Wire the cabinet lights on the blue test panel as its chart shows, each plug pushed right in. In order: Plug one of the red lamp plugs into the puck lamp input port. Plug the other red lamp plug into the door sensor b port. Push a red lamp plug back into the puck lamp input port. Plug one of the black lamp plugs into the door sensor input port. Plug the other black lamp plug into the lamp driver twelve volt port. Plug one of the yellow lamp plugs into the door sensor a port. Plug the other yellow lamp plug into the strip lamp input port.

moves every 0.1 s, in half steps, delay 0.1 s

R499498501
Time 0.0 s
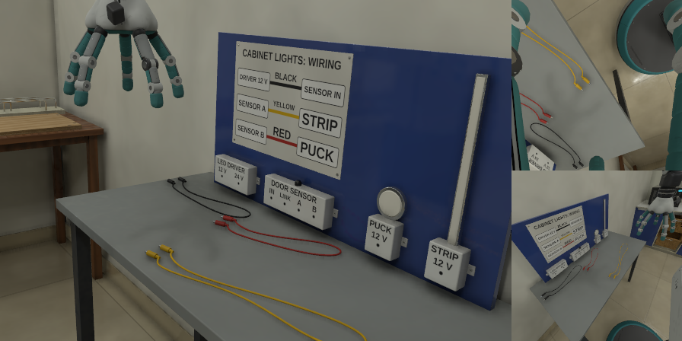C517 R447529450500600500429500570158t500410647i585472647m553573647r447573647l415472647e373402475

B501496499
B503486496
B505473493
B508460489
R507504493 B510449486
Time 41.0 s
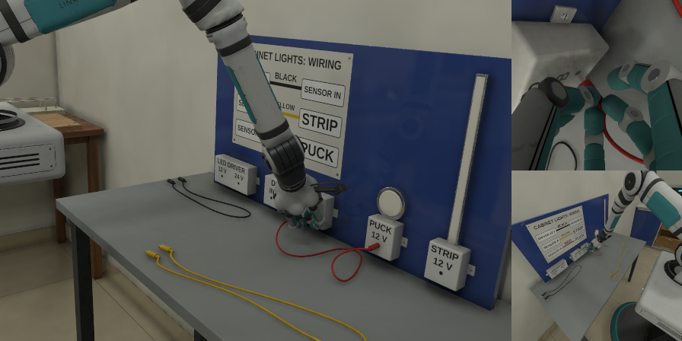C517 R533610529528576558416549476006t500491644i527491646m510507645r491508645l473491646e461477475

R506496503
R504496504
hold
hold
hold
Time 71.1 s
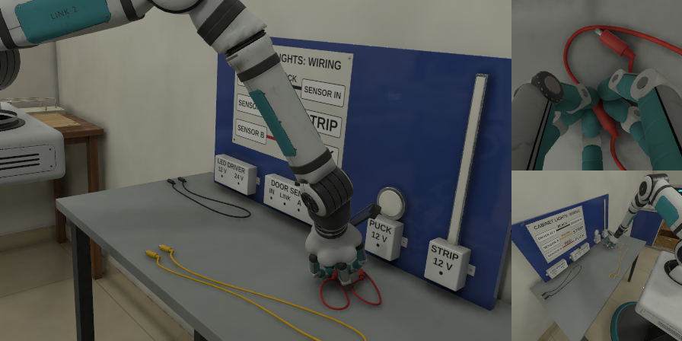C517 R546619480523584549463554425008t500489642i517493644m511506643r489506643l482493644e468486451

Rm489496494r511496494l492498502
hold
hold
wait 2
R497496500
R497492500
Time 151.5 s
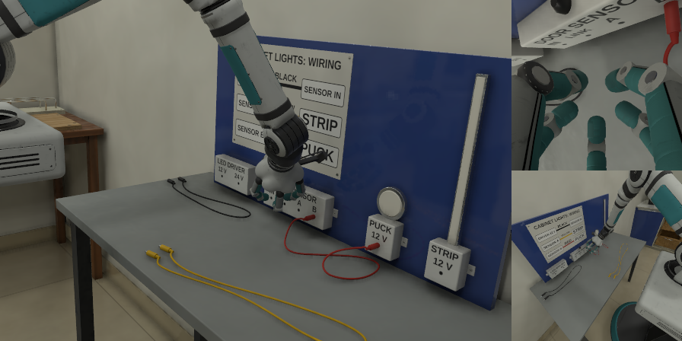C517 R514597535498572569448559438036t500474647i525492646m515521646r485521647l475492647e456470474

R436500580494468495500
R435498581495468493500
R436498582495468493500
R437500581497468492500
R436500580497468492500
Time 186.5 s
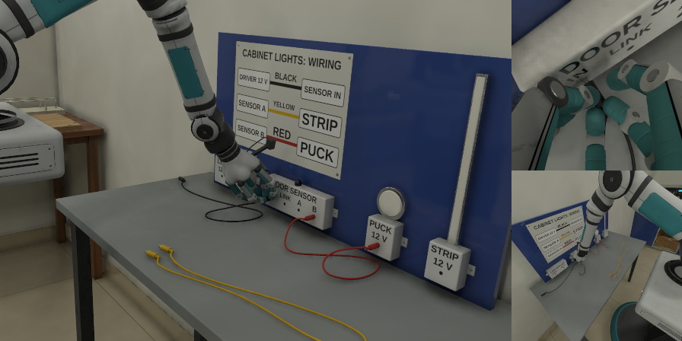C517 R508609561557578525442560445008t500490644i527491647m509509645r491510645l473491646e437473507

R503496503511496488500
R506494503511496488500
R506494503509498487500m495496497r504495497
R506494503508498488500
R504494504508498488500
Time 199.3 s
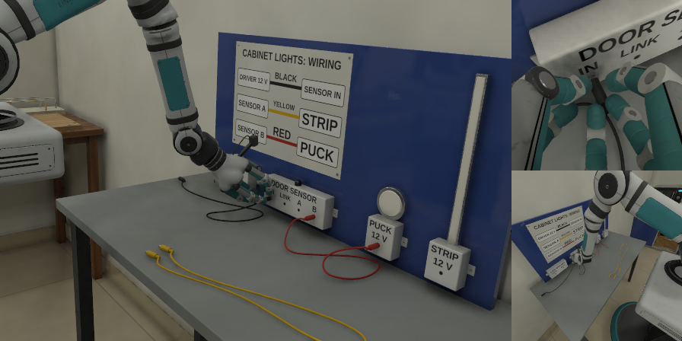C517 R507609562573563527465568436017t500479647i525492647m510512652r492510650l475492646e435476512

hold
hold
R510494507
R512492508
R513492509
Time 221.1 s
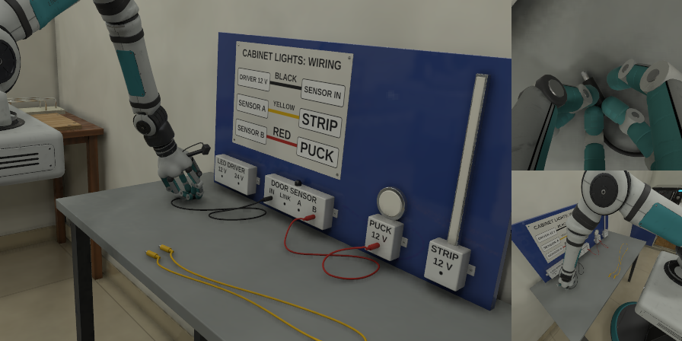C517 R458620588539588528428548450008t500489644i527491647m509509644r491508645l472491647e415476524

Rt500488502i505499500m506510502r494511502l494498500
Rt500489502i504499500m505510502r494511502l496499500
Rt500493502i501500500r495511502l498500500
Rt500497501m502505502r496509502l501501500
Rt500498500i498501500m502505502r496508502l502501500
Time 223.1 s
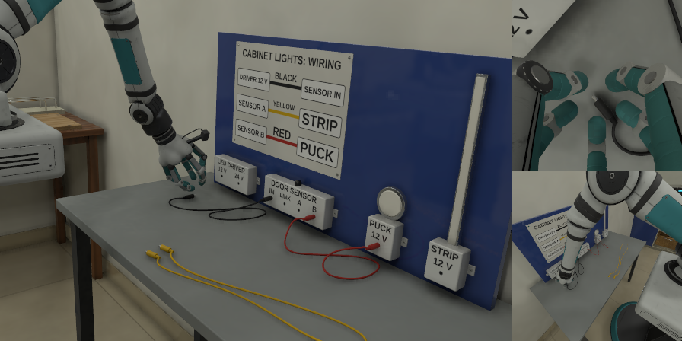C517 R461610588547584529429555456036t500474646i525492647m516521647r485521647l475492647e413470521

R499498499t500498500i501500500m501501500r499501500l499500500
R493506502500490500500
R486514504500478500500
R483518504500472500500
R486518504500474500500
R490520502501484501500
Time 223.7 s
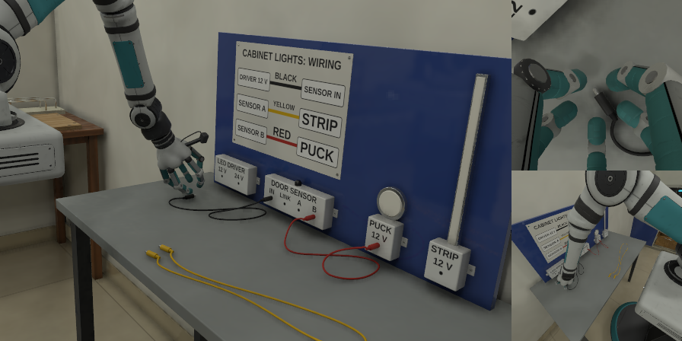C517 R458612590543584534435555447039t500472646i526492647m516522647r484522647l474492647e413471521

R496520499
R497516497
R500512497
R501508499
R500506497
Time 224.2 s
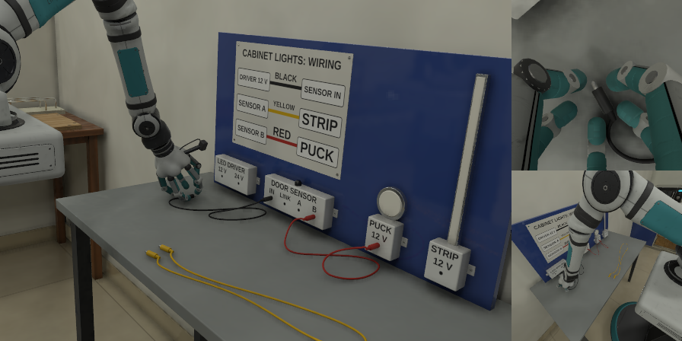C517 R457618590540584538439554443039t500472646i526492647m516522647r484522647l474492647e415474523

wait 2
Rm500502500r500502500
hold
R500500497t500501500i497501500m499500501r501500501l502501500
R500502497t500505500i494502500m496497501r503497501l505502500
R498504496t500508500i491503500m495494501r505494501l509503500
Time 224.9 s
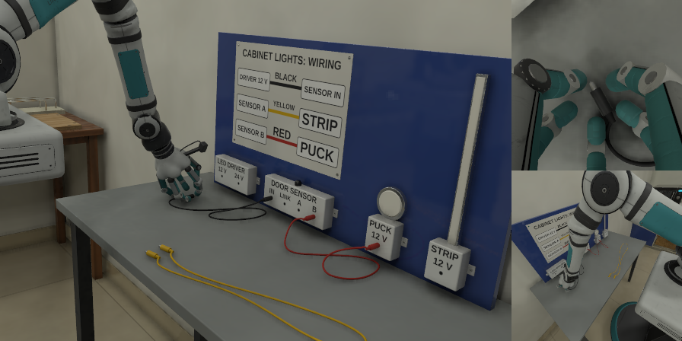C517 R457619590540584538439555443036t500473646i525492647m516520646r485520646l475492647e415475524

R498506496t500510500i490503499m494493500r506493500l510503499
R497506494t500510500i494502499m496497500r503497500l506502499
R497504494t500505500i495502499m499502500r500502500l506502499
R497504494t500501500i499500500m498501500r502501500l501500500
R497506494t500504497i492502496m493494496r507494496l508502496
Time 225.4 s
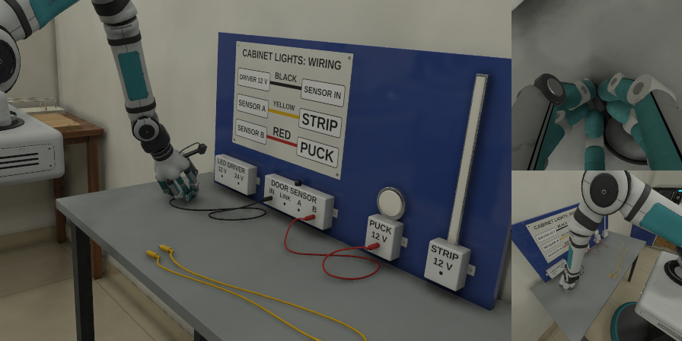C517 R457620590540584538439555443016t500485647i514496646m512512646r488512646l485496646e415476524

R495508493i492502496m493495497r507495497
hold
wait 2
Ri508499500l492499500
hold
Ri508499500l491498501
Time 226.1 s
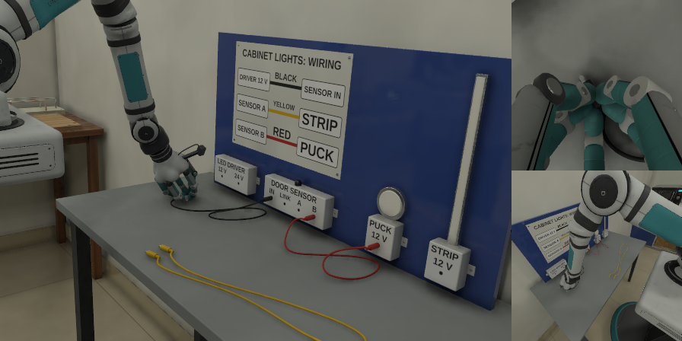C517 R456621589540584538439555443009t500487645i511495645m509508644r490508644l488495644e415476524

Ri511498502l488497503
Ri510497502l491497502
Rm495500499
Rt500501500
hold
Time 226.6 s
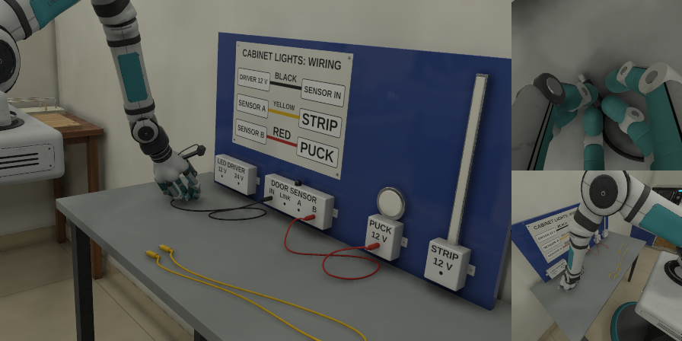C517 R456621589540584538439555443008t500488644i526492646m509507644r490507644l474491646e415476524

Rr505500499
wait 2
R500498497
R500494497
R500490497
R500484497
R500480497
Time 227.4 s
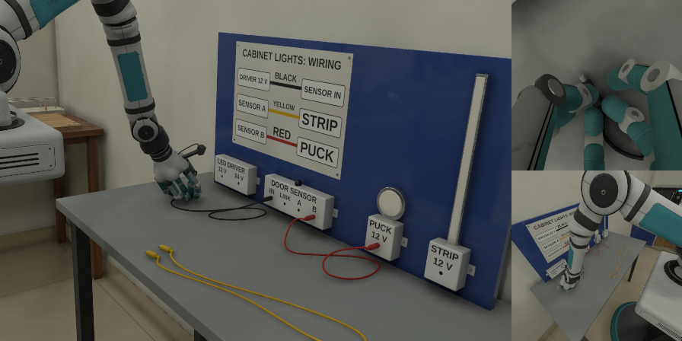C517 R456620589540584538439555443008t500488644i527491647m509507644r491508644l473491646e415476524

R500478497
R500474497r505498498
R500470497
R500470497
R500470497
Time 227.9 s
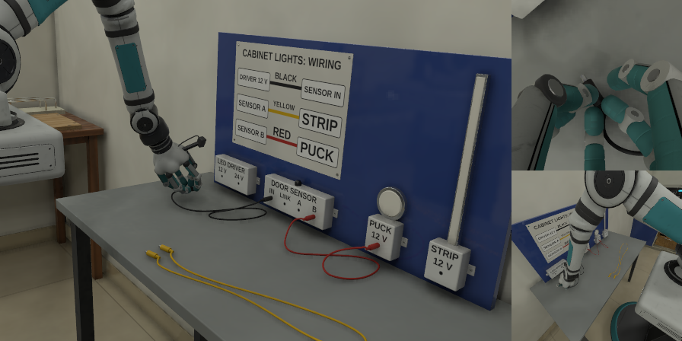C517 R456614589540584538439555443008t500488644i527491647m509507644r491508645l473491646e414471521

R500482497
R500492497
hold
hold
hold
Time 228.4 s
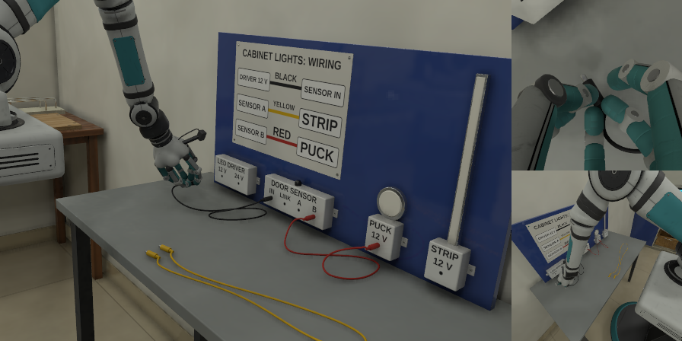C517 R456610589540584538439555443007t500488644i527491647m509507644r491508645l473491646e413468520

hold
hold
hold
hold
hold
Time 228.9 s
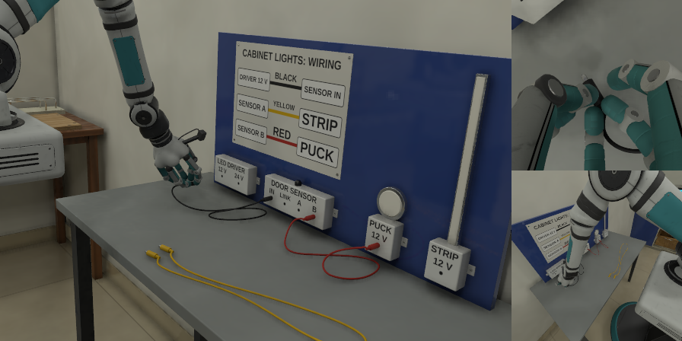C517 R456610589540584538439555443007t500488644i527491647m509507644r491508645l473491646e413468520

hold
hold
hold
hold
hold
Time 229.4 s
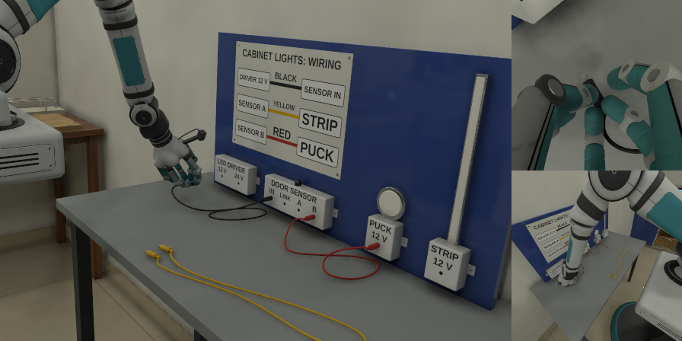C517 R456610589540584538439555443007t500488644i527491647m509507644r491508645l473491646e413468520

R513484509503504497500
R528472523505508494500
R541480532507518490500
R546498536509524487500
R543508536508516491500
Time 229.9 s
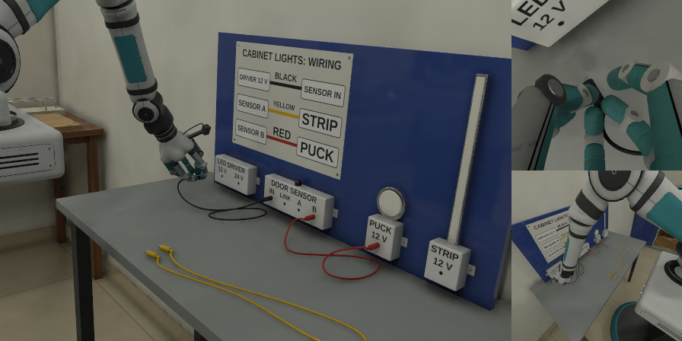C517 R462607594546581537437559449007t500489644i527491647m509507644r491508645l473491646e413469520

R537508528
R522504512501502499500
R506500503
hold
hold
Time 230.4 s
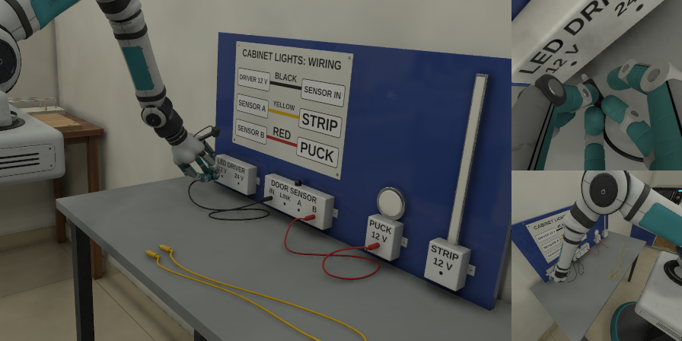C517 R469609600552578536436563456007t500489644i527491647m509507644r491508645l473491646e415476524

R504500501503500497500
R509502508505500494500
R509502508
R507498507
R507496504
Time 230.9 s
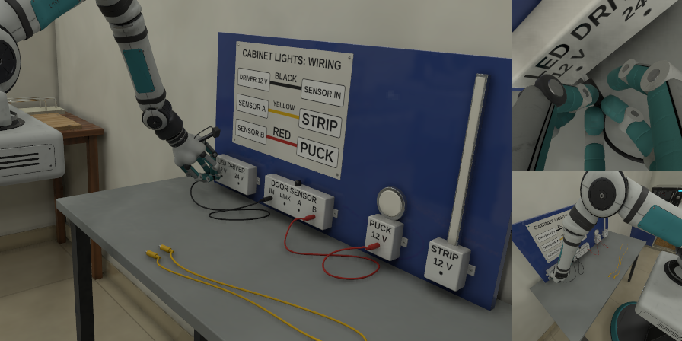C517 R471609602554576538438566458007t500489644i527491647m509507644r491508645l473491646e415478525

R506498503
R506498503
R506496503
R507494501
R509494502m496498498
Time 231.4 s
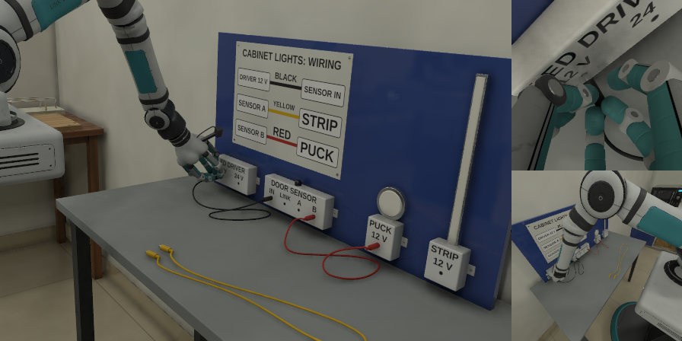C517 R472609603554576538438565457007t500489644i527491647m509508645r492508645l473491646e416478525

hold
Rr504496497
Rm496496497
hold
R506496500500500497500
R506494500505500491500
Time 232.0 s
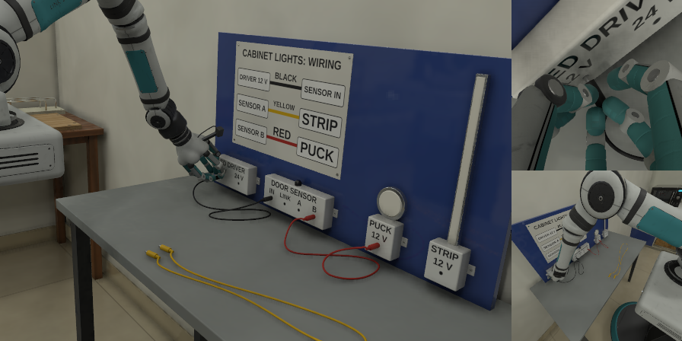C517 R473609604553576537437565457009t500489644i527491647m509509645r492510645l473491646e416479525

R506494503509500487500
hold
R506494503504500496500
hold
hold
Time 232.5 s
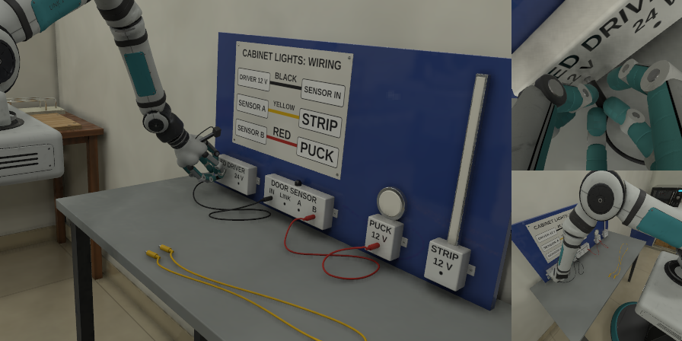C517 R473609604557572540441570459010t500489644i527491647m509510646r492511645l473491646e416479526

R506492503
R506490503
R506490505
R506490505
hold
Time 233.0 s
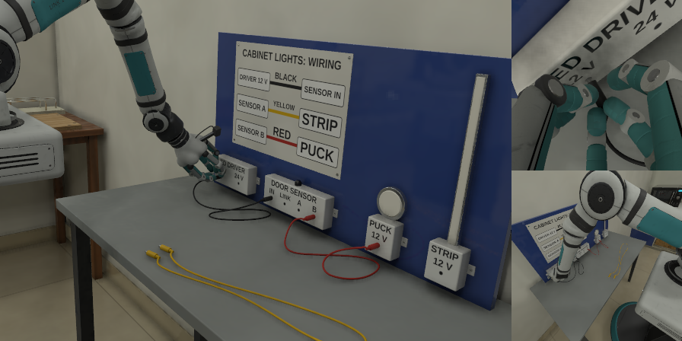C517 R473608604557571540441570459010t500489644i527491647m509510646r492511645l473491646e416479525

R509492505
hold
hold
R509494505
R512492505
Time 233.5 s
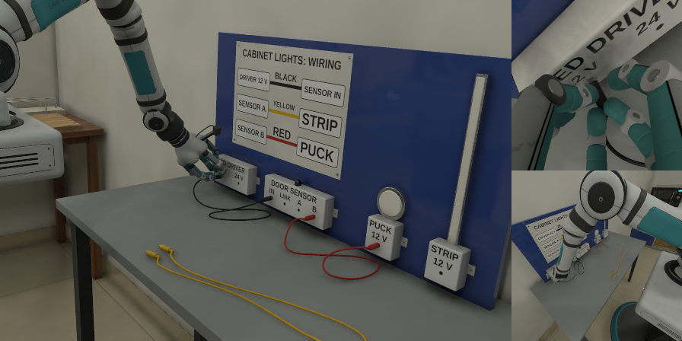C517 R473608604557572540441570459010t500489644i527491647m509511646r492511646l473491646e416479525

R513492506
R515492508
R516492509
hold
hold
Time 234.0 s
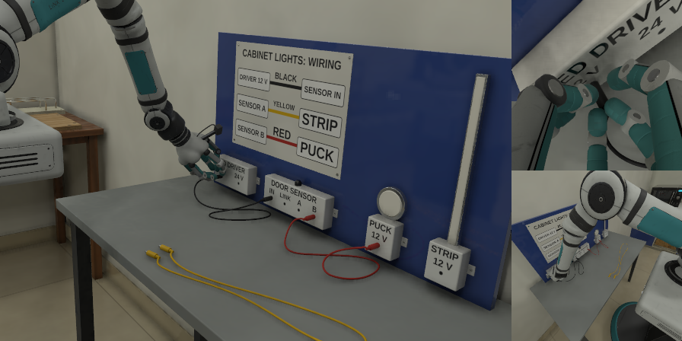C517 R474607605557572540441570459012t500488644i527491647m510512646r492512646l473491646e416479525

hold
R501496501m496495497r503495497
R496496496m499498499r501498499
R491498492m500501500r500501500
R490496491t500499500i501500500r499502500l499500500
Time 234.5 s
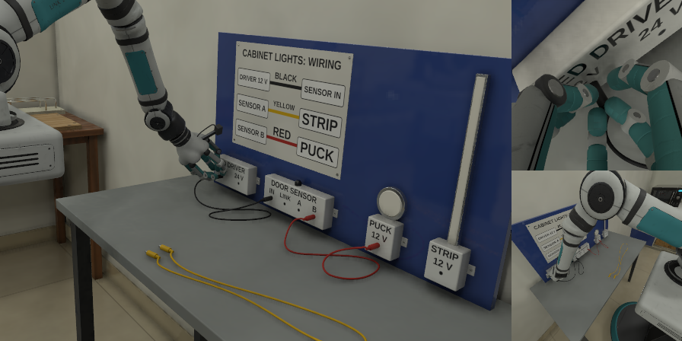C517 R474607604558571540441570460010t500488644i527491647m510511646r492511645l473491646e416479525

R488496489t500498500i502499500m501503501r499503501l498499500
R489494488r498502500
R489488488t500491501i504499500m504507500r495507501l495499500
R487482485t500488502i505499500m505508500r494508501l495499500
R479472481i503499500l497499500
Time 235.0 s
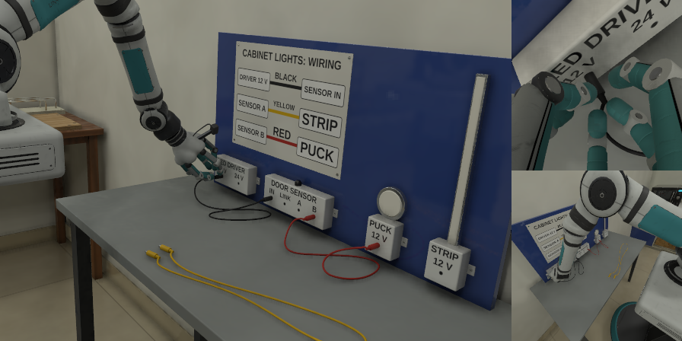C517 R471606602558571541442571460018t500485645i529490647m511514646r490515646l471490646e414477525

R476462479i501500500
R475460472501504501500t500498500i498500500r498501500l501500500
R474464469504510504500t500499500i497501500l502501500
R477472469506516508500i497501500l503501500
R483480471508522510500i497501500l503501500
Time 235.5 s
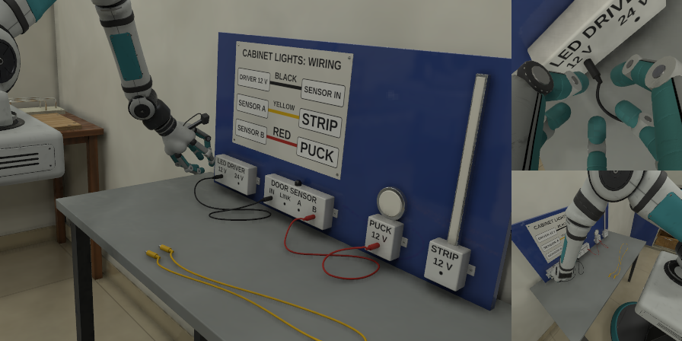C517 R465598596558571540440571463035t500475646i531490647m515521646r485521646l469490646e410467520

R489486471508524510500i497501500l503501500
R491490471508524510500i497501500l503501500
R491490471508524510500i497501500l503501500
R494492471508524510500i497501500l503501500
R496496472506524508500
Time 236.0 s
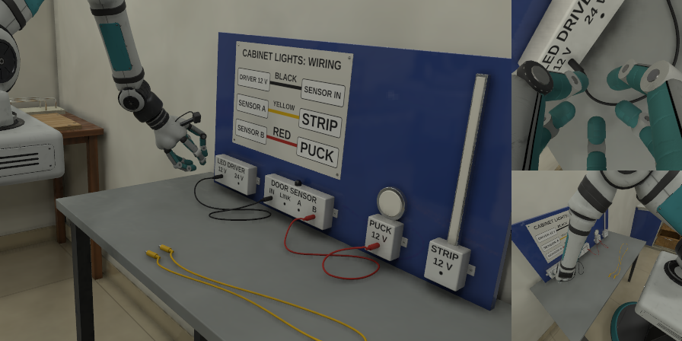C517 R462594589560573532428567482035t500474646i527491647m515521646r485521646l473491647e407462516

R496498472505524510500
R497498473506524508500
R500498473506524508500
R497500473506524508500
R499500475508524510500
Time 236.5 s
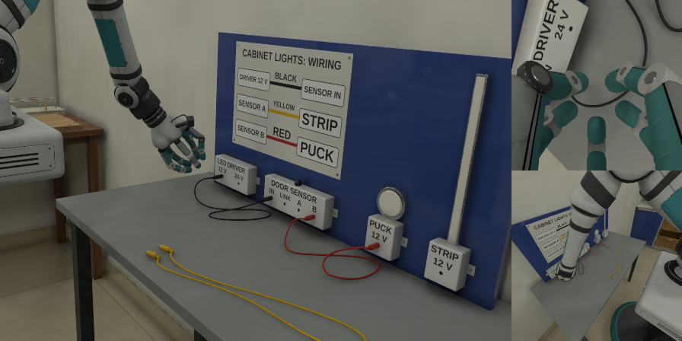C517 R461594582560577523421561503035t500474646i525492647m515521646r485521646l475492646e406460515

R499500475506524508500
R499500475506524508500
R497500476507524507500
R499498477507524507500
R499498477506524508500
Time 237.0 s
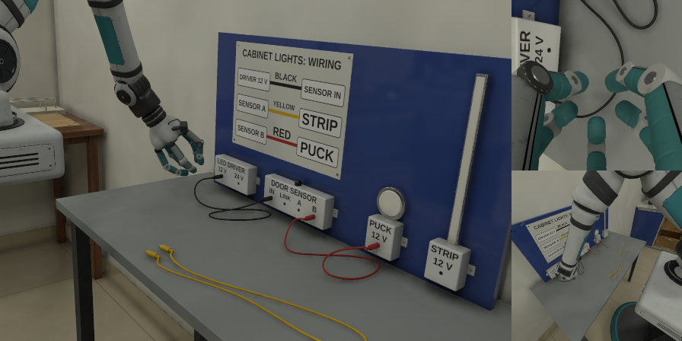C517 R460595575558580515419554525035t500474646i525492647m515521646r485521646l475492646e407459513

R500500476506524508500
R500500476507526507500
R499498477507526507500
R499498477505524507500
R499500477505524507500
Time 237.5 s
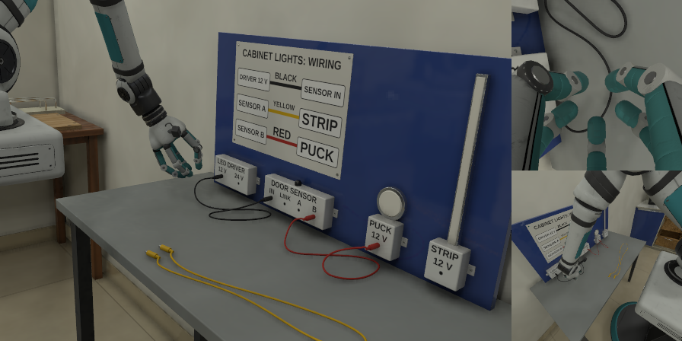C517 R460595570555583507425546547035t500474646i525492647m515521646r485521646l475492646e407458512

R500500479507524507500
R500498479507524507500
R498498479505526507500
R498500479505526507500
R499500480507524507500
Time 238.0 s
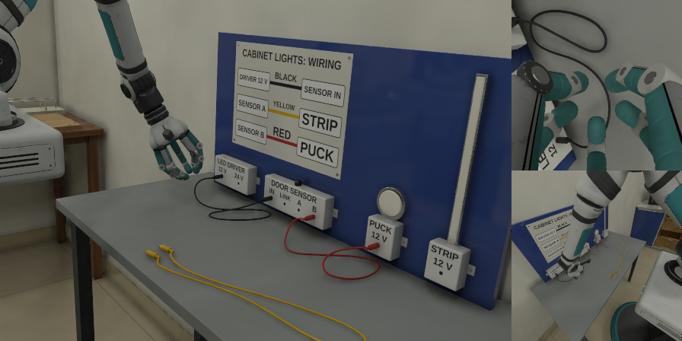C517 R460595564550586500435538566035t500474646i525492647m515521646r485521646l475492646e408457511

R500500479507524507500
R500498479506524505500
R499498480505526507500
R499498480505526507500
R499500480506524505500
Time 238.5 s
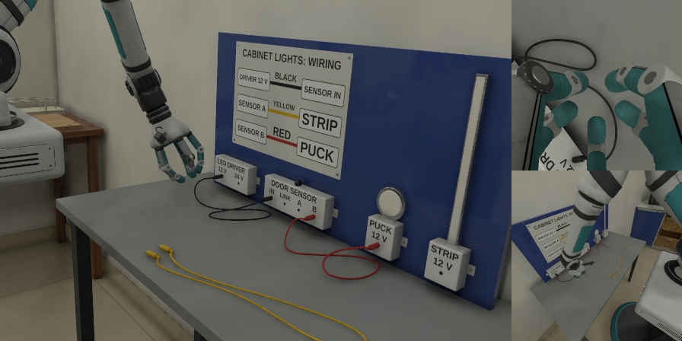C517 R459596559544589493450531581035t500474646i525492647m515521646r485521646l475492646e410456509

R500500479506524505500
R500500479505526507500
R501498482505526507500
R501498482506524505500
R499500480506524505500
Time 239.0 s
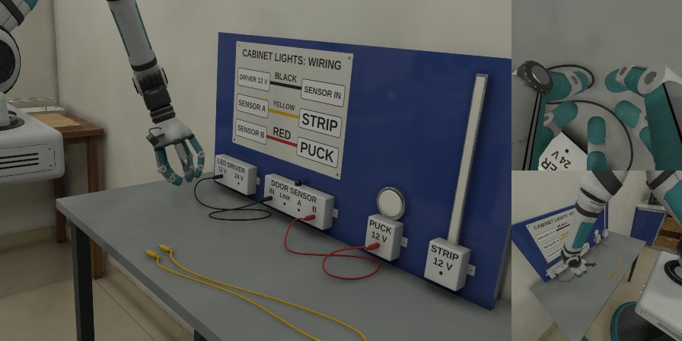C517 R459596554537592488469524592035t500474646i525492647m515521646r485521646l475492646e412455508

R499500480505526507500
R499498480505526507500
R501498482505524507500
R499500480505524507500
R501500482505526507500
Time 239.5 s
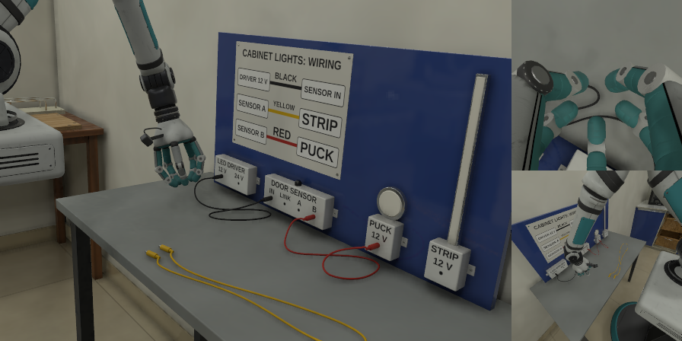C517 R459597550528595485491518598035t500474646i525492647m515521646r485521646l475492646e414455506

R501498482505526507500
R501498482506526505500
R499500480506526505500
R499500480503524506500
R501498482502524507500
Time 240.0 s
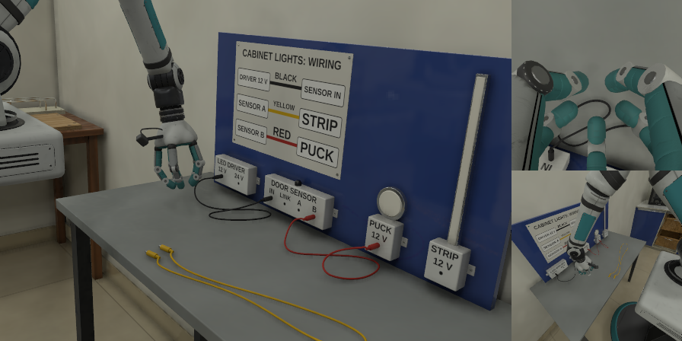C517 R459597545519597484514514598035t500474646i525492647m515521646r485521646l475492646e416454503

R501498482505526507500
R501500482505526507500
R499500480503524506500
R501500482503524506500
R501500482505526507500
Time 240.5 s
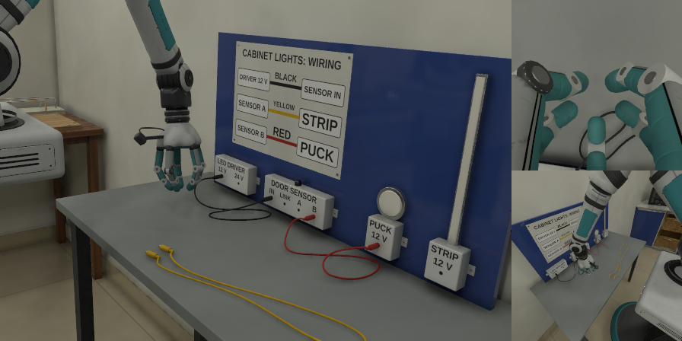C517 R459597541509598483536512593035t500474646i525492647m515521646r485521646l475492646e419453501

R501500482505526507500
R499498480502526507500
R498498482502524507500
R501500482503524506500
R501500482503526506500
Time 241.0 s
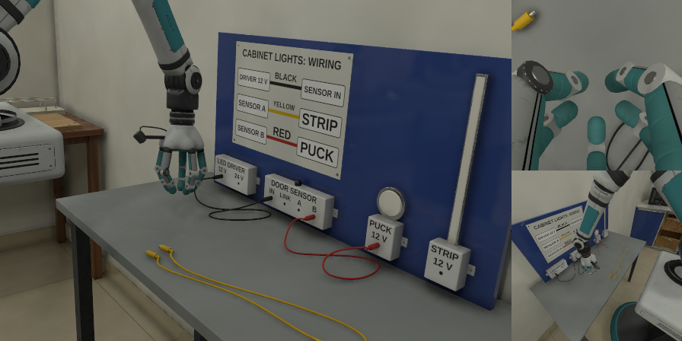C517 R458598536499599485556513582035t500474646i525492647m515521646r485521646l475492646e422453498

R499498480503526508500
R499498480503526508500
R501500482503524506500
R499500489502514504500
hold
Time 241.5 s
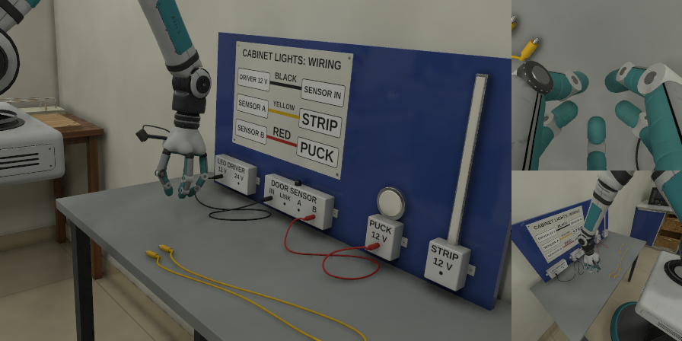C517 R458598532490599489573515567035t500474646i525492647m515521646r485521646l475492646e425452495

R501498499500500500500
hold
R501498496500502500500
R499498489500510503500
R499500483503520506500
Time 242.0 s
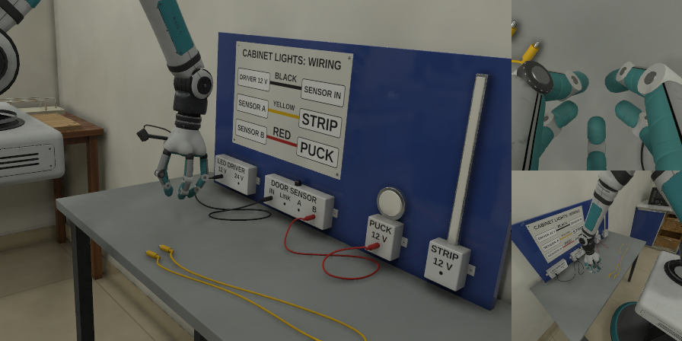C517 R458598532489599489575515565035t500474646i525492647m515521646r485521646l475492646e425453495

R501500482503524506500
R501500482502526507500
R498500482502526507500
R498500482502526507500
R499498480502526507500
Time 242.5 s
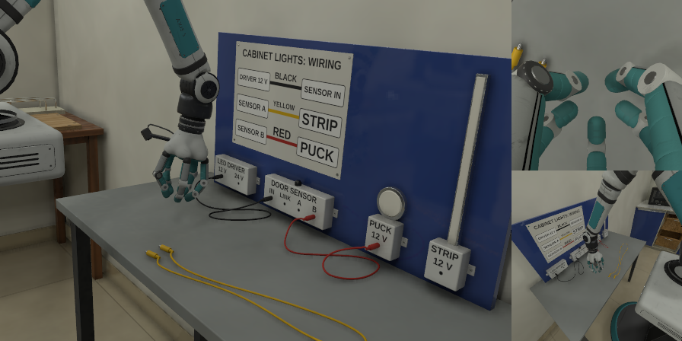C517 R458598528482598494586519548035t500474646i525492647m515521646r485521646l475492646e428452492

R499498480503524508500
R501500482503524508500
R501500482502526507500
R499500480500526508500
R499500480500524508500
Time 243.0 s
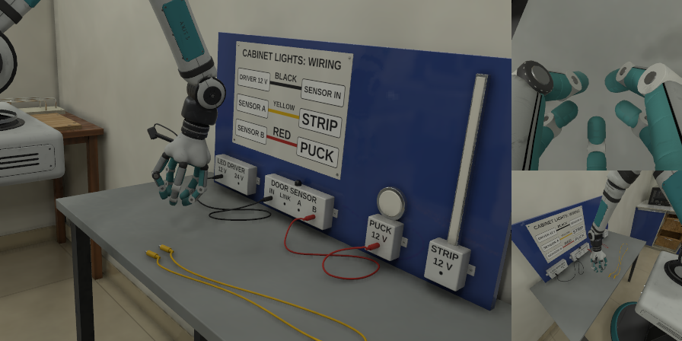C517 R458599523474597501593525526035t500474646i525492647m515521646r485521646l475492646e431452488

R499500480502524507500
R499500480502526507500
R499500480502526507500
R499500480500524508500
R499500480500524508500
